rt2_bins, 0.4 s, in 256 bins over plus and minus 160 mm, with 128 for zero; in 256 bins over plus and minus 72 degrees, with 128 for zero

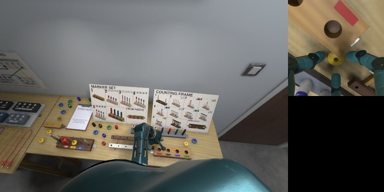R 287 -251 816, 0 0 -100, 48 88 0, 45, tips 0 -31 152, 26 15 153, -27 15 152. Base. Head -35 52. Camera 92 -43 1687, 50 -35 -79, -57 -82 0

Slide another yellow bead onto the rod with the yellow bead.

0 128 128 115 128 128 128 207 128 136 128 121 124 128 135 124 128 128 128 128 128 128
